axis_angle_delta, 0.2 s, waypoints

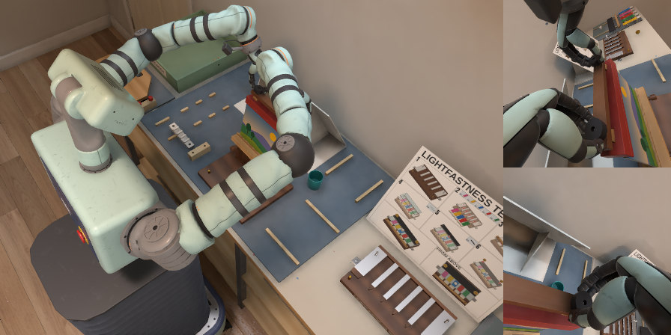R 552 -72 319, -21 -1 -98, 87 -46 -19, 24, tips 11 19 105, 19 54 105, 4 57 106. L 551 79 321, -21 0 -98, -50 86 11, 22, tips 12 -23 104, 18 -59 106, 3 -55 105. Base. Camera -46 -626 1192, 37 45 -81, 78 -62 1

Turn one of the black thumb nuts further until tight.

right position: 0.0 0.0 0.1; rotation: -0.17 0.69 -0.70 0.3; gripper: 2.7; thumb: 0.1 -0.1 -0.1; index: 0.0 0.3 0.0; middle: 0.0 0.2 -0.1
left position: -0.1 0.0 0.0; rotation: 0.23 0.90 -0.38 0.4; gripper: 2.5; thumb: -0.1 0.2 0.0; index: 0.0 -0.1 0.0; middle: 0.0 -0.2 0.0
base: 0.0 0.0 0.0
